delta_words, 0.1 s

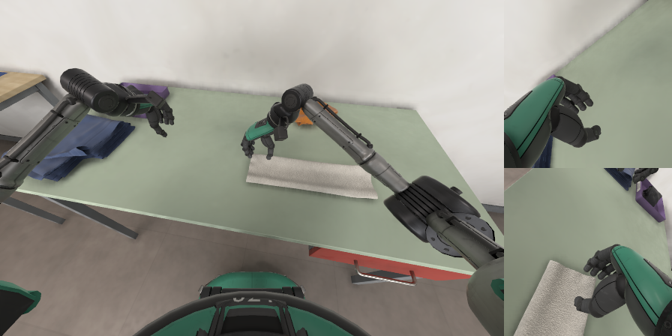R 24 415 368, 12 99 -4, -95 13 30, 47, tips 15 16 124, 21 78 126, 4 78 125, -13 78 122, -27 80 110. L -267 342 420, 1 99 11, -8 11 -99, 36, tips 15 -21 124, 21 -72 126, 4 -72 125, -13 -72 122, -28 -75 109. Base. Head 0 46. Camera 1288, 0 80 60, 100 0 0

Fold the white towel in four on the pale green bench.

R left 12 down 10 near 5 ccw 6 open 1t500500500i500500500m500500500r500500500l500500500 L right 1 up 2 away 9 tipaway 2 close 1t500500500i500500500m500500500r500500500l500500500 B500500500
